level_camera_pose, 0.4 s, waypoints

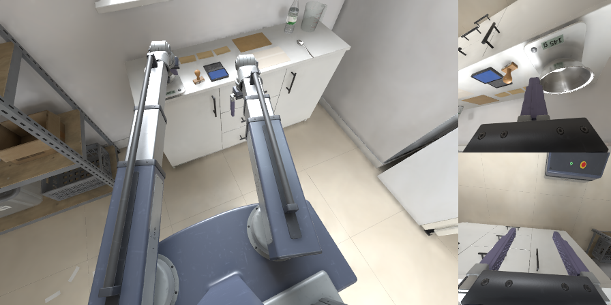R 58 683 610, 0 100 0, -92 0 -39, 80. L -265 644 820, -5 84 55, -100 0 -8, 0. Camera 777, 0 87 50, 100 0 0
R515671403500600500408500461080 L434661455495584555400500492000

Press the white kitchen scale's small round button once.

R515683402 L434673455495583555400500492001
